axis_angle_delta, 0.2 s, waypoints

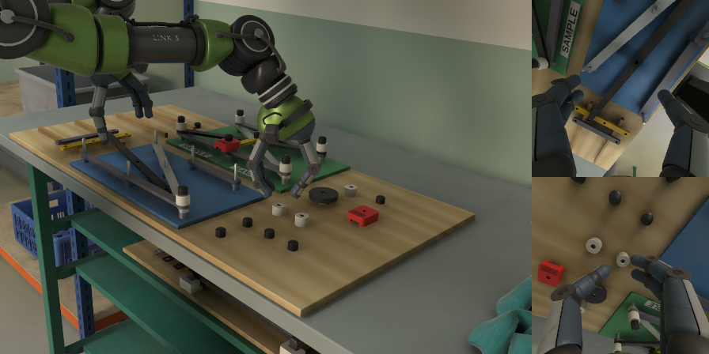R 486 -353 60, 0 0 -100, -55 83 0, 28, tips 0 -23 145, 12 22 146, -12 22 147. L 410 3 98, 20 -7 -98, -92 -36 -17, 106, tips 0 63 145, 12 -61 147, -12 -60 147. Base. Camera -155 -964 429, 65 66 -37, 72 -69 4

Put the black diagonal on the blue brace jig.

right position: 0.0 0.0 0.0; gripper: 2.8; thumb: 0.0 0.0 0.0; index: 0.0 0.0 0.0; middle: 0.0 0.0 0.0
left position: 0.0 -0.1 0.0; rotation: -0.23 -0.53 -0.81 14.1; gripper: 8.5; thumb: 0.0 -1.2 0.0; index: 0.0 1.1 0.0; middle: 0.0 1.1 0.0
base: 0.0 0.0 0.0
